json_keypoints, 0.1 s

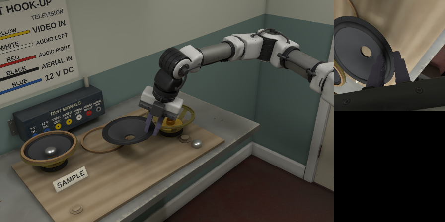R 639 365 133, 25 23 -94, -69 -64 -34, 16. Base. Camera -94 767 667, 74 -46 -49, -55 -84 -4
{"arm": {"points": [609.1, 338.0, 245.6, 651.9, 376.9, 138.9, 626.8, 353.6, 126.5]}, "base": [0.0, 0.0, 0.000]}

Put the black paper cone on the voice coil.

{"arm": {"points": [625.1, 292.1, 256.7, 667.3, 324.2, 147.8, 643.5, 305.2, 137.7]}, "base": [-0.3, 0.0, 0.000]}
